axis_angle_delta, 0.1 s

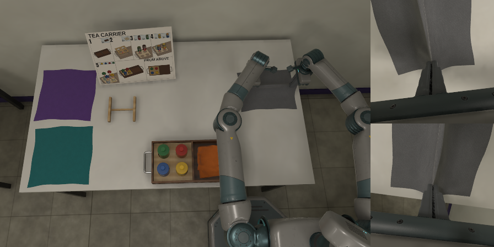R 809 -144 56, 0 0 -100, 100 2 0, 2. L 801 97 57, 0 0 -100, -100 -3 0, 2. Base. Camera 141 436 1417, 32 0 -95, -1 -100 0

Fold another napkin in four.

right position: -0.3 0.0 3.8; rotation: 0.01 0.99 0.16 0.3; gripper: 0.1
left position: -0.3 0.0 3.7; rotation: 0.15 0.99 0.03 0.2; gripper: 0.4
base: 0.0 0.0 0.0
